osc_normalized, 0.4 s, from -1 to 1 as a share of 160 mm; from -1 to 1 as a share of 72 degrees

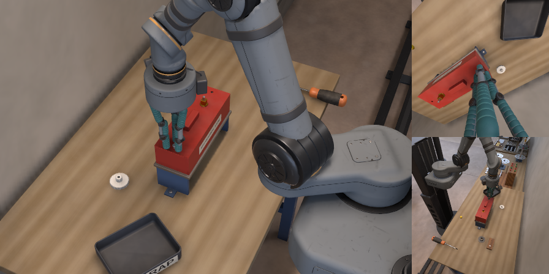R 472 -11 149, 0 0 -100, -13 99 0, 16. Base. Camera 70 694 1059, 28 -61 -74, -91 -42 0

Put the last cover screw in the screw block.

[0.001, 0.003, -0.015, 0.000, 0.000, 0.000, 0.91, 0.000, 0.000, 0.000]
